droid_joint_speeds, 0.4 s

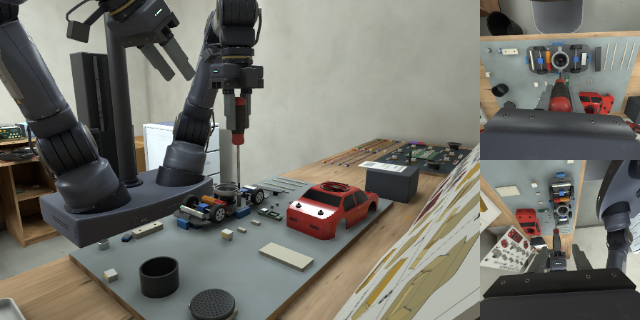R joints 20 10 31 80 16 87 -79, 425 -136 323, 1 67 -74, -100 1 1, 48. L joints -34 31 4 74 -18 87 33, 444 5 221, 0 0 -100, 13 99 0, 29. Torso joints 404. Base. Camera 882 -495 298, -64 74 -23, 76 65 -1

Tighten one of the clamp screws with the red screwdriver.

[0.00, 0.00, 0.00, 0.00, 0.00, 0.00, 0.00, 0.56, -0.28, 0.02, -0.45, -0.02, 0.21, -0.03, 2.06, 1.00, 0.000, 0.000, 0.000, 0.000]
